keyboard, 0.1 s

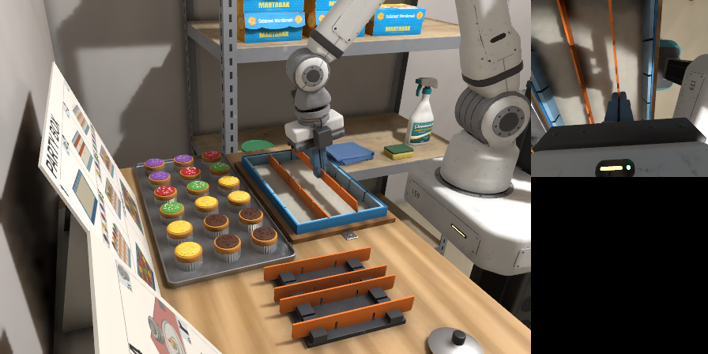R 126 425 848, 19 98 8, 91 -20 36, 1. Base. Camera 1250, 1 46 89, 100 -2 0

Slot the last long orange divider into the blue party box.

> a2 s1 x1
